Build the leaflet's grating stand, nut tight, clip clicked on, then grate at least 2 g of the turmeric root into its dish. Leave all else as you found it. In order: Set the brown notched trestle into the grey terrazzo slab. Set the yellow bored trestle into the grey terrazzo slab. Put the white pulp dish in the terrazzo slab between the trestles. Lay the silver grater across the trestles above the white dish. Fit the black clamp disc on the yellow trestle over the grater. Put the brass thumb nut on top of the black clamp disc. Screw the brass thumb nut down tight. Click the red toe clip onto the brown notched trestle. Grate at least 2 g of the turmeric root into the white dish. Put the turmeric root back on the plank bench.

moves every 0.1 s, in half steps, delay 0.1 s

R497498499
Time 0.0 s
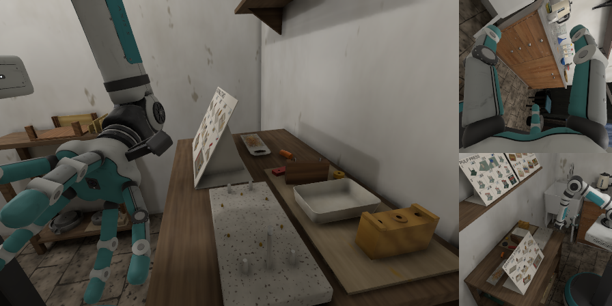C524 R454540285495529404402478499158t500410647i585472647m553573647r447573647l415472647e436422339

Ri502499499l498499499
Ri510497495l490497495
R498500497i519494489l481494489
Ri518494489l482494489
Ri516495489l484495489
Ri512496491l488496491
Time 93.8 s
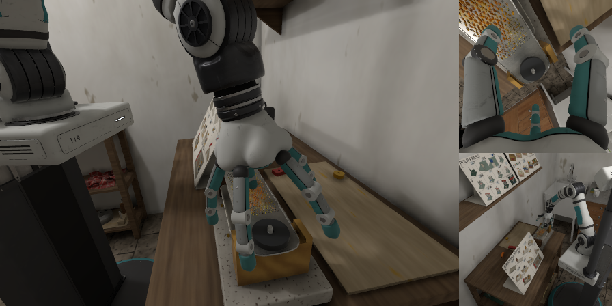C524 R511554315522597495518491402158t500410647i585472647m553573647r448572647l415472646e427427354

R515484523498490497500t500508500i495502500m497495500r503496500l506502500
R524478539492480493500t500511500i492503500m495493500r505493500l509503500
R529474552482468489500t500510500i491503500m494492500r506492500l510503500
R527476561475458484500t500508500i490503500m494492500r506492500l510503500
R527478561471454477500t500506500i490503500m494491500r506492500l510504500
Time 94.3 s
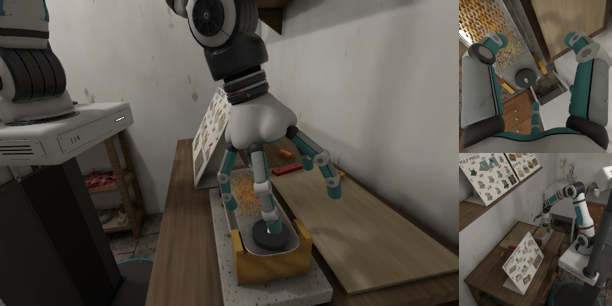C524 R518548326532594490539477411138t500424647i574476647m546563647r454563647l427476647e425423361

R527482561469452474500t500504500i490503500m494491500r506492500l510504500
R524484560469450474500t500505500i489504500m493491500r506492500l510504500
R524488560468452475500t500506500i489504500m493491500r506492500l511503500
R526490559467454473500t500507500i489504500m493491500r506492500l511503500
R530492561467454473500t500507500i489503500m493491500r506491500l511504500
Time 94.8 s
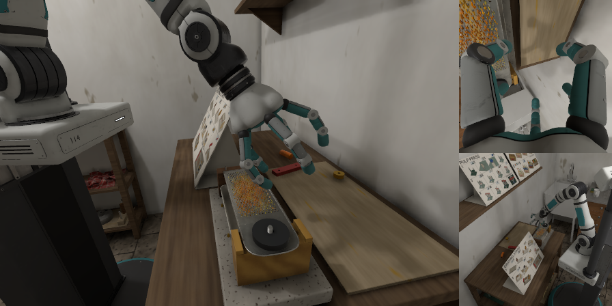C524 R526544342560579485563442447111t500433647i558481647m536550647r463551647l442481647e421420368

R530494561464456472500t500508500i489503500m493491500r506491500l511504500
R534498561462458473500t500508500i489503500m493490500r506491500l511504500
R537500562460458474500t500509500i489504500m493490500r507491500l512504500
R544504567455454481500t500509500i489504500m493490500r507491500l512504500
R553504571451450491500t500510500i488504500m493490500r507490500l512504500
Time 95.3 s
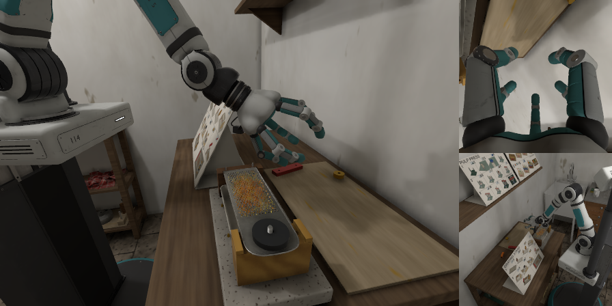C524 R537544360581558490558419501081t500445647i542486647m526536647r472538647l459487647e429424372

R560506570455452505500t500510500i488504500m493490500r507490500l511503500
R561508564457454517500t500511500i489504500m493491500r507490500l507502500
R558510555461456529500t500511500i495502500m496495500r504495500l505502500
R552512549467460535500t500511499i496501499m497497499r504495499l504501499
R552514544470460537500t500511499r503496499
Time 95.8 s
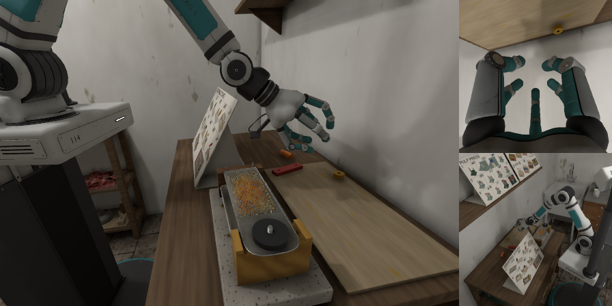C524 R553547377572570500558440555052t500462647i530491647m518525647r481527647l470490647e438430377

R551516542470460537500t500506500i498500500l502500500
R552522540474458535500t500505500m500499500
R550526541477458536500t500502499i496501499m498496499r502496499l504501499
R546530534479458537500t500506498i491503497m495492497r506492497l509503497
R544532530482460533500t500501500i501500500m500500501r500501500l500501500
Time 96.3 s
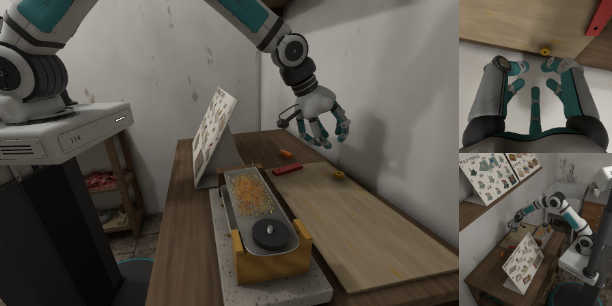C524 R567555388543590502545477587038t500471646i525492646m516521645r484521646l475491646e453445381

R539536524486462528500i503499501r498503501l497499501
R532540521490464526500m503504502
R528544517490468524500
R521554513492474518500
R514560508496482514500
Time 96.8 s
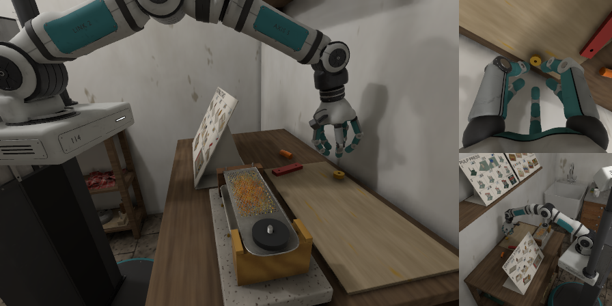C524 R576568393519598501518495598042t500471646i528491647m517523647r483524647l472491646e467472384

R506548503
R500530500500498500500
R497512499
R497506499
R499500498
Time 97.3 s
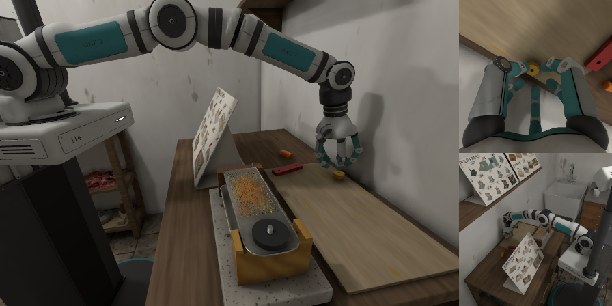C524 R576576394516599501515497599042t500471646i528491647m517524647r483524647l472491646e470481385

hold
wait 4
R498498497
hold
hold
R496496497
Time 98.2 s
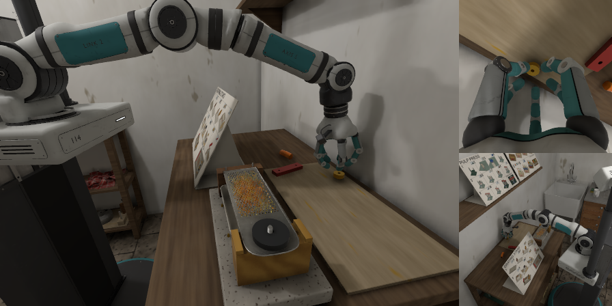C524 R577576394516599501515496599042t500471646i528491647m517524647r483524647l472491646e470481384

hold
hold
R499502498500494500500
R503506498500488500500
R510512497500482500500
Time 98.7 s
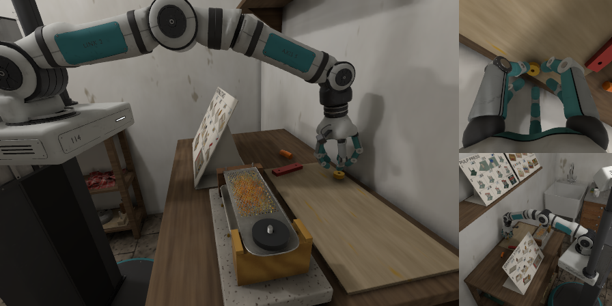C524 R577577394516599502512497599042t500471646i528491647m517524647r483524647l472491646e470483384

R511516496500478500500
R508522498502480499500
R506526499502486499500t500501500i499501500m499498500r501499500l501501500
R501528497t500505500i495502500m496495500r503496500l504502500
R499526498t500508500i492503500m494493500r505493500l508503500
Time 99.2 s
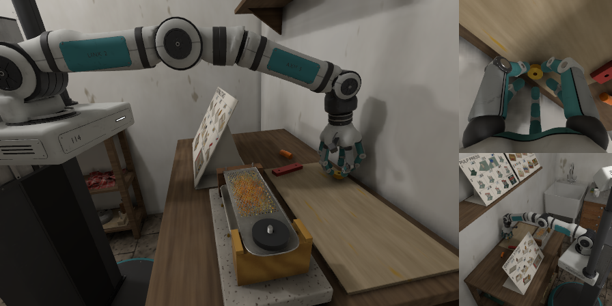C524 R580583394515599505496496600041t500471646i527491647m517523647r483524647l472491646e472495383

R497514499t500510500m496495500r506492500l510503500
Rt500505500i495502500m496495499r503496500l505501500
R496498497t500501500i499500499m499497499l502500499
Rt500505497i492502496m494492495r505493495l508503495
Rt500510494i486504492m490486491r509487491l515505492
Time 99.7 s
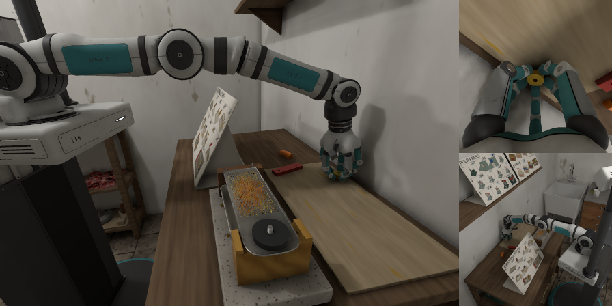C524 R580586394515599505496496600028t500478647i521493647m513518647r487519648l478493647e472497383

Rt500513493i482506490m488484489r511484489l518506490
Rt500510494i486505492m490487491r508487492l515505492
Rt500508496i489505494m492489493r506490494l512504494
hold
Rm493489494
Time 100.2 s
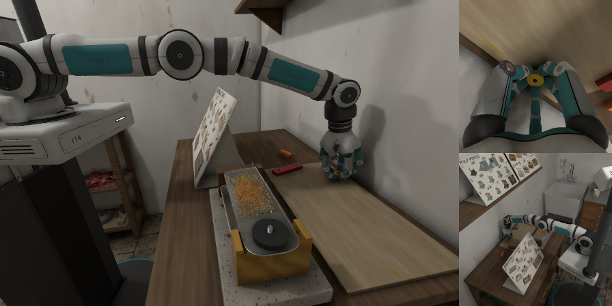C524 R580586393515599505496496600026t500479646i520493646m512517646r488517646l479493646e472497383

R496494497
R496482497
R495464496
R486444487499496498500
R475432475500492500500t500509496i488505494m492488493r507489494
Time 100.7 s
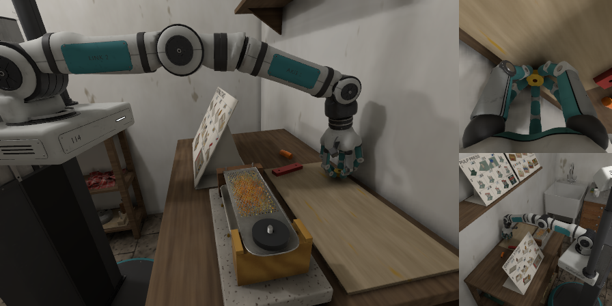C524 R580582393515599505496496600026t500479646i520493646m512517646r488517646l479493646e471488383

R459426454498488501500t500510495i487505493m491487492r508488493l514505492
R446434436499482503500t500512494i485506492m490485491r509486492l516506491
R437442428499478503500i484506491m489485490r510486491l517506491
R433452421499478503500
R430460420499478503500
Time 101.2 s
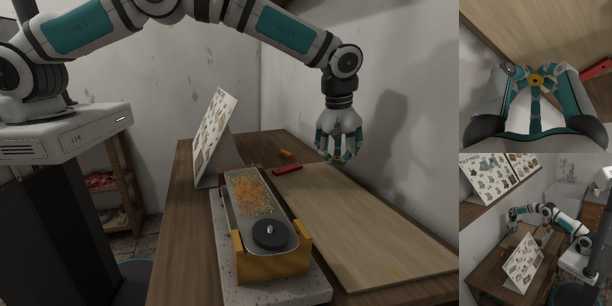C524 R567565378514599506480497598025t500479646i520493646m512517646r488517646l479493646e463460375

R430466420499480503500
R429470418499480503500
R428472416499480503500
R428476416500482500500
R428478416500484500500
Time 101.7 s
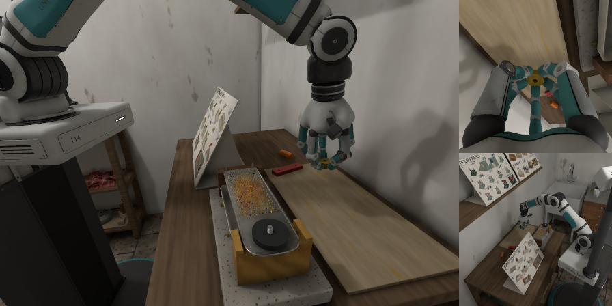C524 R548557356511599508462497592025t500479646i520493646m512517646r488517646l479493646e451444365

R428480416501484502500
R428484416501484502500
R427486415500484500500
R425488416500486500500
R426490417500488500500i484507491r509485491
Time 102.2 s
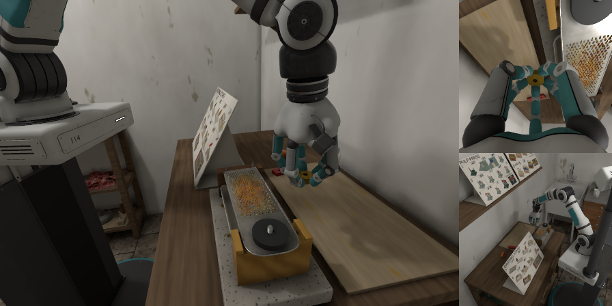C524 R528553333510599511448496585025t500479646i520493646m512517646r488517646l479493646e440435355

R429494418500488500500
R437498428499494498500
R446504441500502500500
R466510464500504500500
R485516485
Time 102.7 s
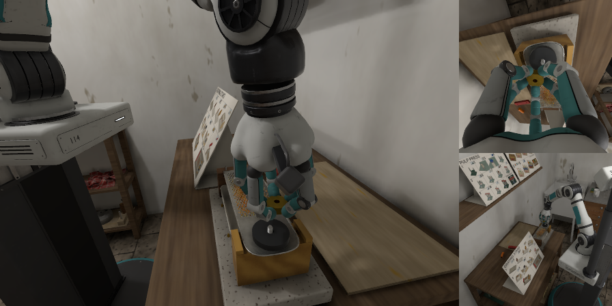C524 R512553314510599512444496583025t500479646i520493646m512517646r488517646l479493646e433432348

R495512496
R497504499
hold
R498498501
hold
hold
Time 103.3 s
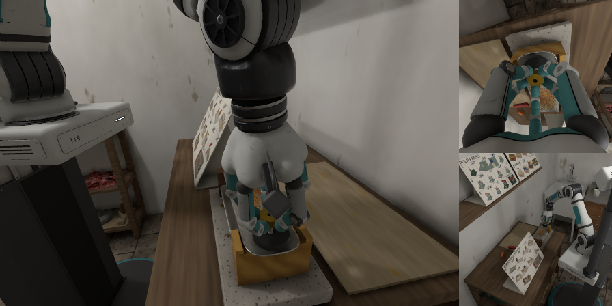C524 R511555313510599512444496583025t500479646i520494646m512517646r488517646l479493646e433433348

hold
R497498499500502500500
R498498501
Rt500513493m490484490l516507491
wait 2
R499500503497498502500
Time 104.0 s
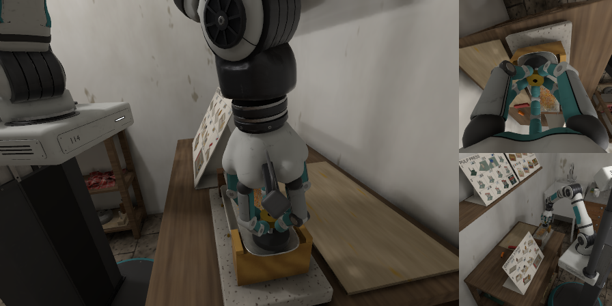C524 R511555313510599512445496584025t500479646i520493646m512517646r488517646l479494646e433433348

R498502505493498504500
R498506505492498502500
R498508501
R497510499500500500500
R497508499
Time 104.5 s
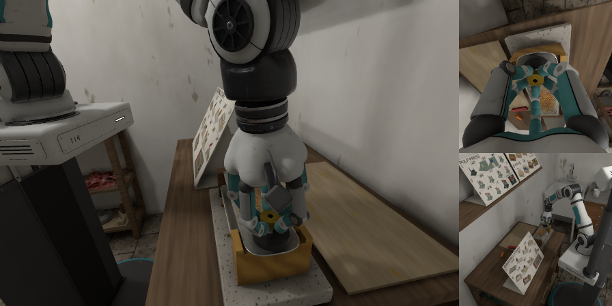C524 R511557314509599508444499583025t500479646i520493646m512517646r488517646l479494646e435433349

R498504501
hold
R498500501
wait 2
Rt500506497i492503496m495492496r504492496l509503496
R498498501t500501500i499500500m500499500r500499500l501500500
Rt500499500i501500500m500501500r500501500l499500500
Rm500501500r500501500
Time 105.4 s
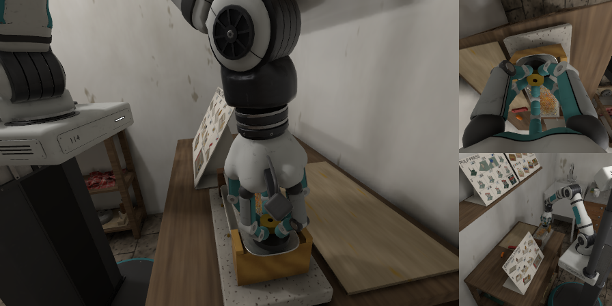C524 R511558314509599508444498583029t500477647i521493647m513518647r487518646l478493647e435434348

R498498501498496501500t500499499i500500499m500501499r499501499l499500499
R498498501497490502500i501500499m501501499
R499498503493482504500t500497500i503499500m502503500r498503500l497499500
R499498503491478505500t500496500i504499500m502502500
R499498503492476507500t500497500i502499500r499502500
R500498500492474507500t500501500i499500500m499498500r500499500l501500500
